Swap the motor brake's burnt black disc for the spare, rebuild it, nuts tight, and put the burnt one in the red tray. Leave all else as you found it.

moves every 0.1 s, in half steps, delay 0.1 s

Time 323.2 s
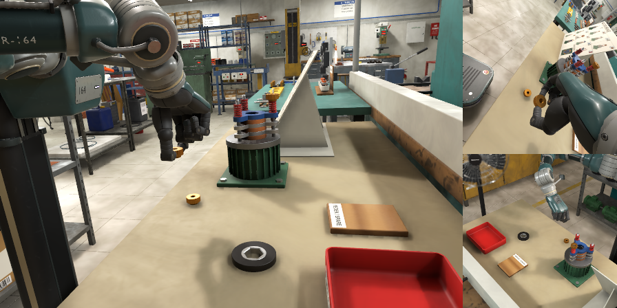C516 R477531384501600500506500600010t519529607i518565608m506544564r490541558l479540552e408484322

R528420552499398502500t499501499i500496498r499502499l500501499e643434527
R535438568499394502500t499500499m500500501r499502501l500501501e653430546
R540456580499394502500m500499503r500501502l500500502e662436570
R541468587501394503500m500499503r500500503e656452587
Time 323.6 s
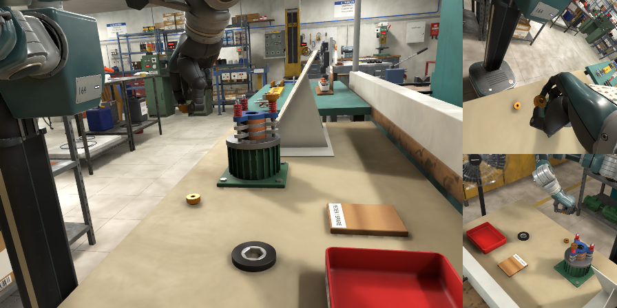C516 R484517396501600500437501578012t518528607i517565608m506544565r490542558l478541553e439471332

R544480590502394501500t500503499i501495498e646466603
R547486595500394500500t500504498i501493497m500501499r500500499l500500499e636478618
R548494598500396500500m500501498r500501497e623486631
R547496600500398500500m500501498l500501498e601478640
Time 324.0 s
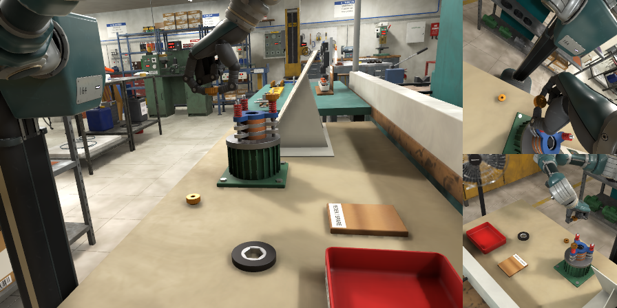C516 R494514415500600500401500513011t518528606i518564608m506545565r490542558l478541553e467465356

R548498598501398498500i501494498m500500498e575454648
R547496595501400498500t499503499r500500499e555452649
R542496585501408498500m500500499e535456635
R536498572501422498500t499502499i501495498e517462612
